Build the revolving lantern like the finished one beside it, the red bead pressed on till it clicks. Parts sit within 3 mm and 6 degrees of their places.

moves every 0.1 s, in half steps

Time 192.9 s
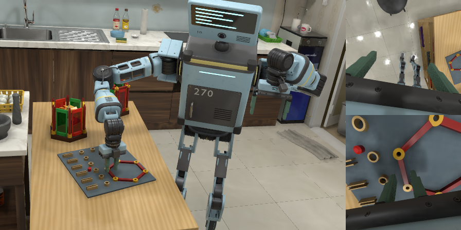C524 R458749637499600500584501554030e437666705 L606646592500600500401500516110e659624638

hold
hold
hold
R500510500
R500522500
R500526500
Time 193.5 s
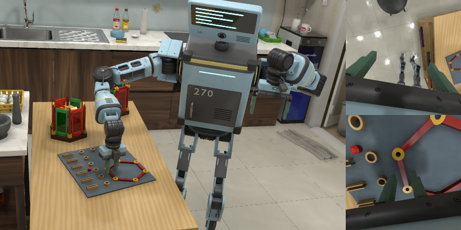C524 R458751637499600500584501554030e438667704 L606646592500600500401500516110e659624638

R498520500
R500510500
R500504500
hold
R500500500500500500470
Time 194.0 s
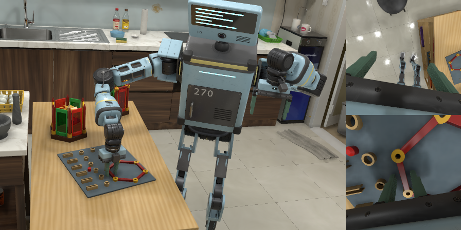C524 R458754637499600500584501554030e438668704 L606646592500600500401500516110e659624638

hold
hold
hold
hold
hold
R500486500
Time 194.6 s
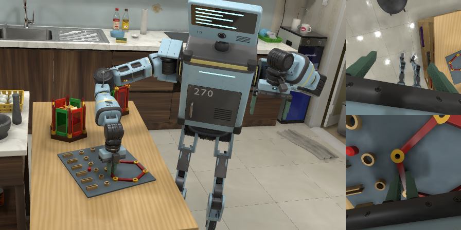C524 R458754637499600500584501554011e438668704 L606646592500600500401500516110e659624638

R498470502
R489446513
R475430525500502500500
R462426538500504500500
R450430550502504500500
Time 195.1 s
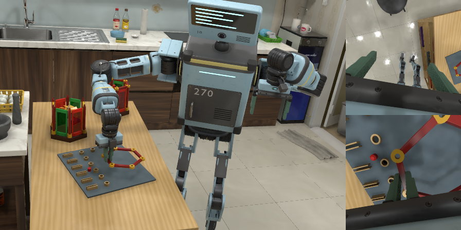C524 R452738643499600499585502552011e434661712 L606646592500600500401500516110e659624638

R445436559502506500500
R443442561500506500500
R439448563500506500500
R437450563502506498500
R435454565502506498500
